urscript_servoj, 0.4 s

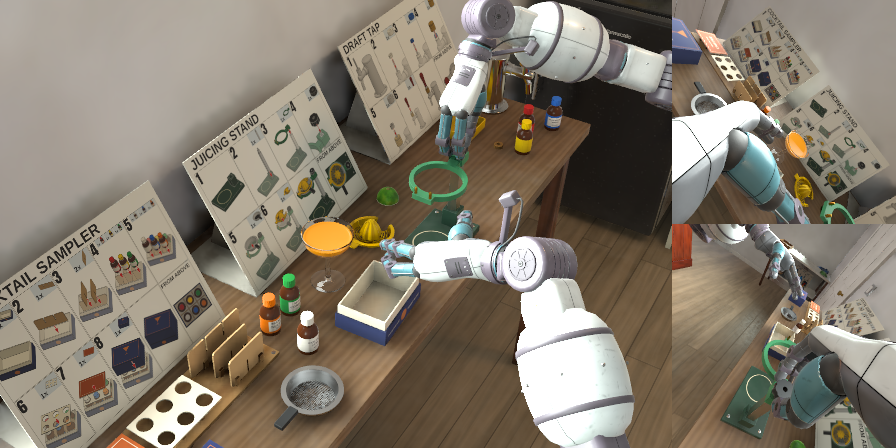R joints 55 50 -30 97 91 -87 -44, 657 -300 215, -1 0 -100, 27 96 0, 23, tips 22 36 153, 34 79 155, 9 79 154. L joints 35 35 -35 129 18 -66 124, 643 23 240, 41 -84 -35, -80 -52 31, 119, tips 21 13 152, 30 -130 154, 6 -130 154. Torso joints 554. Base. Camera 423 1129 1163, 26 -74 -63, -95 -33 0
servoj([0.9581, 0.8809, -0.5207, 1.6858, 1.5817, -1.5160, -0.7603]) # right
rq_move(206) # right
set_thumb([0.022, 0.036, 0.153]) # right
set_index([0.034, 0.079, 0.155]) # right
set_middle([0.009, 0.079, 0.154]) # right
servoj([0.6135, 0.6066, -0.6118, 2.2518, 0.3171, -1.1580, 2.1566]) # left
rq_move(0) # left
set_thumb([0.021, 0.013, 0.152]) # left
set_index([0.030, -0.130, 0.154]) # left
set_middle([0.006, -0.130, 0.154]) # left
set_torso([0.554])
set_base([0.000, 0.000, 0.0000])

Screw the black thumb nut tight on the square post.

servoj([0.8989, 0.9297, -0.4988, 1.7974, 1.4392, -1.3902, -0.4436]) # right
rq_move(238) # right
set_thumb([0.023, 0.055, 0.148]) # right
set_index([0.032, 0.070, 0.152]) # right
set_middle([0.008, 0.070, 0.151]) # right
servoj([0.6119, 0.6075, -0.6116, 2.2523, 0.3171, -1.1570, 2.1570]) # left
